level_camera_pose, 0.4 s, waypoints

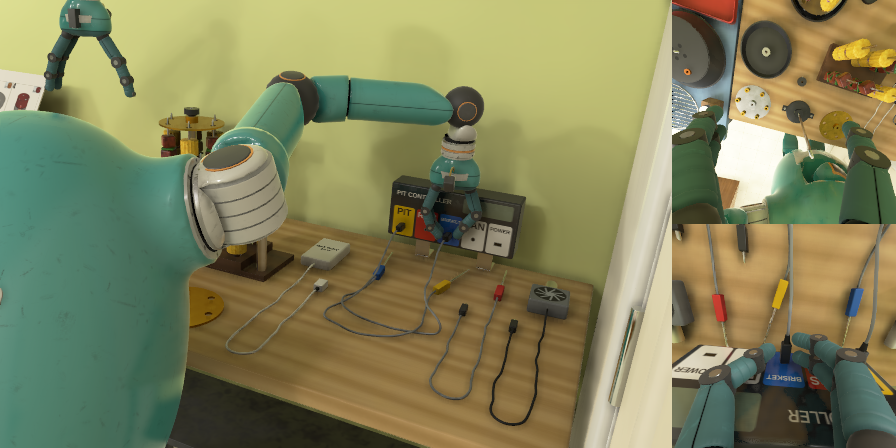R 236 416 1107, 2 100 5, -96 1 26, 18, tips 0 -18 145, 12 17 146, -12 17 147. L -433 191 1151, 0 100 0, 98 0 -18, 126, tips 0 75 145, 12 -74 147, -12 -74 147. Base. Camera 1319, 2 35 94, 100 -6 0
R559604527502600505404501526018t500500500i500500500m500500500 L392548538500600500598500482126t500500500i500500500m500500500 B500500500

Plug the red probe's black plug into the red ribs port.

R562603509502600505404500526020t500499500i500501500m500501500
